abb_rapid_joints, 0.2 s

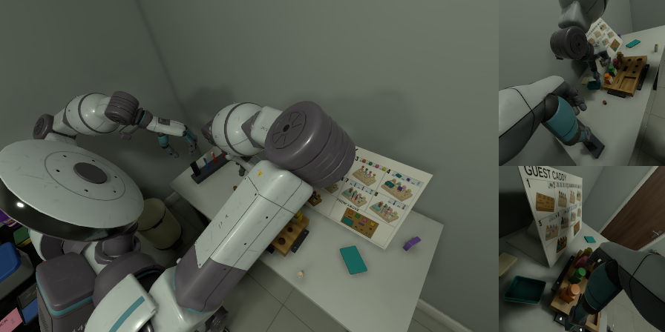R joints 165 18 -121 117 113 -98 171, 590 -59 941, 0 0 -100, 2 -100 0, 85, tips 21 -13 152, 23 129 153, 8 55 97. L joints 151 78 -82 143 99 -73 34, 482 203 1053, 0 -1 -100, -81 58 0, 38, tips 22 -29 153, 33 -87 155, 9 -87 155. Torso joints 279. Camera 221 -454 1634, 45 50 -74, 63 -76 -13
T_ROB_R: MoveAbsJ [164.9,17.8,-121.3,116.8,112.6,-97.5,171.2], vmax, fine, tool0;
T_ROB_R: g_MoveTo 84.6;
T_ROB_R: Set_thumb [21.5,-13.2,152.0];
T_ROB_R: Set_index [22.9,129.0,152.9];
T_ROB_R: Set_middle [8.1,54.5,97.0];
T_ROB_L: MoveAbsJ [151.0,78.1,-82.3,142.8,99.2,-73.0,33.6], vmax, fine, tool0;
T_ROB_L: g_MoveTo 38.0;
T_ROB_L: Set_thumb [21.5,-29.0,153.1];
T_ROB_L: Set_index [33.3,-87.2,154.7];
T_ROB_L: Set_middle [9.1,-87.5,154.6];
Set_torso [279.3];

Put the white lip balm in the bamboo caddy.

T_ROB_R: g_MoveTo 85.3;
T_ROB_R: Set_thumb [21.6,-13.6,151.8];
T_ROB_R: Set_index [22.7,129.9,152.8];
T_ROB_R: Set_middle [8.3,53.9,94.0];
T_ROB_L: g_MoveTo 37.6;
T_ROB_L: Set_thumb [21.7,-29.1,153.1];
T_ROB_L: Set_index [33.3,-86.6,154.8];
T_ROB_L: Set_middle [9.1,-87.8,154.6];
